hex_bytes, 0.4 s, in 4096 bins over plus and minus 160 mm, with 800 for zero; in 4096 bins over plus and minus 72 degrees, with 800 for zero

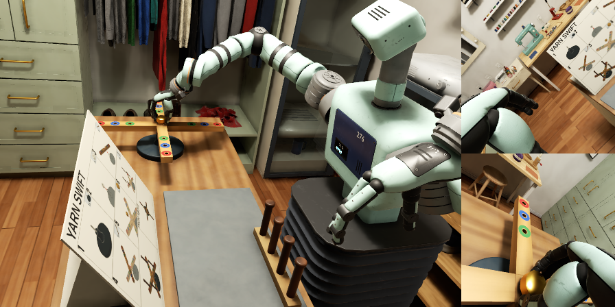R -162 509 1059, 1 100 -1, -93 1 36, 25, tips 13 21 104, 18 59 105, 3 58 105. L 199 254 310, 0 100 0, 97 0 24, 81, tips 13 10 103, 18 -89 104, 3 -90 105. Base. Camera 626, 6 50 87, 99 -13 0

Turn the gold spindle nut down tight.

7FB8127FD80280BD23DA28027E88067FF81080B7FE8088087F47FF804800800800000800800800800800800800800800800800800
